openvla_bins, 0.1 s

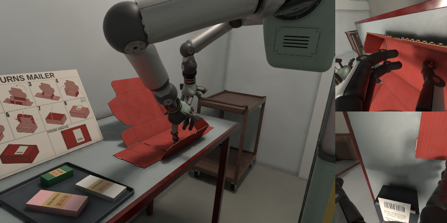R 125 -18 1352, 9 87 48, -54 45 -72, 126, tips 0 -102 125, 23 102 129, 0 102 129, -23 102 128. L 75 57 1023, 34 49 80, -56 79 -25, 47, tips 0 78 143, 23 4 137, 0 14 133, -23 -74 147. Base. Camera 407, 6 -96 -28

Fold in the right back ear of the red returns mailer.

111 125 133 128 128 128 255 128 128 128 128 128 128 128 128 128 128 128 128 128 128 128 128 128 128 99 128 128 128 128 128 128 128 128 128 128 128 128 128 128 128
